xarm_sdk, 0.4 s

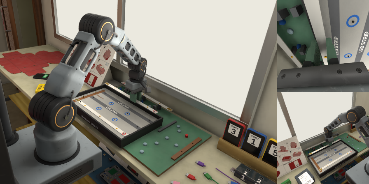R 533 101 90, 1 0 -100, -100 0 -1, 18. Base. Camera -227 -667 698, 63 62 -47, 72 -69 6
arm.set_servo_cartesian([533.2, 101.4, 89.8, -179.5, 0.0, -90.0])
arm.set_gripper_position(160)
base.move(0.0, 0.0, 0.0)

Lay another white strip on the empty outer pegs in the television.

arm.set_servo_cartesian([501.0, 101.8, 63.9, -179.8, 0.0, -89.8])
arm.set_gripper_position(0)
base.move(-0.1, 0.0, 0.0)
